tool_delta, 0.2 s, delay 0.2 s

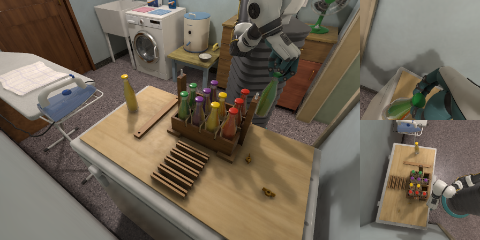R 329 322 540, 0 100 -1, 74 -1 -68, 18, tips 14 29 124, 24 61 126, 6 62 125, -10 43 56, -22 42 51. Base. Camera 1425, -2 70 71, 100 3 0

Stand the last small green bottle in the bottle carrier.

R486397474501501476486t502519494i498489496m500492496r500500500l501499500 B500500500
